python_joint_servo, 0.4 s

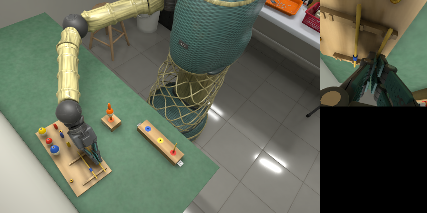R joints 80 24 96 80 -80 -60 146, 868 110 846, 6 58 -81, -100 9 0, 4. Torso joints 572. Base. Camera 1005 439 1735, -48 -30 -82, -67 73 13
arm.servo_j([1.397, 0.416, 1.677, 1.395, -1.403, -1.044, 2.546])
arm.gripper.move(0.004)
torso.move(0.572)
base.move(0.000, 0.000, 0.000)

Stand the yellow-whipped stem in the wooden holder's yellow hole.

arm.servo_j([1.494, 0.393, 1.640, 1.458, -1.462, -1.144, 2.585])
arm.gripper.move(0.000)
